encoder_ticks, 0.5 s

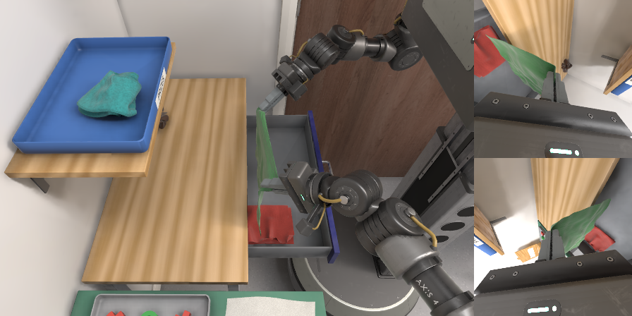R joints -14 13 -10 127 -32 -49 -67, 429 -133 953, 71 42 -56, -48 -28 -83, 2. L joints 13 42 -67 127 19 -49 -60, 429 126 953, 71 -43 -55, 47 -29 83, 2. Torso joints 882. Base. Camera 477 516 1557, 3 -61 -79, -100 -2 -2
1888,2191,1937,3494,1685,1490,1290,2,2192,2527,1290,3492,2269,1491,1371,2,882,0,0,2048

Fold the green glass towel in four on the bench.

1901,2161,1946,3434,1734,1496,1233,0,2199,2477,1298,3427,2280,1481,1372,1,882,0,0,2048
